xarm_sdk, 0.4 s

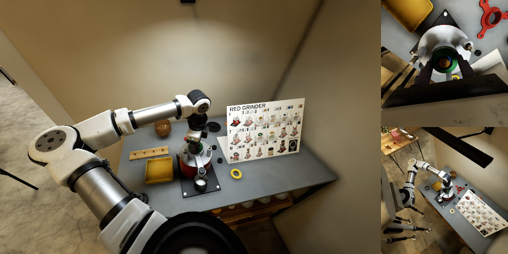R 623 6 167, 0 0 -100, 97 -25 0, 59. Base. Head 4 44. Camera 252 5 632, 72 5 -69, 6 -100 0
arm.set_servo_cartesian([622.6, 5.9, 166.9, -180.0, -0.2, 75.3])
arm.set_gripper_position(456)
base.move(0.0, 0.0, 0.0)
head.move(3.7, 43.6)

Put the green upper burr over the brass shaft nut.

arm.set_servo_cartesian([622.5, 5.5, 166.0, -179.8, -0.5, 75.3])
arm.set_gripper_position(572)
base.move(0.1, 0.0, 0.0)
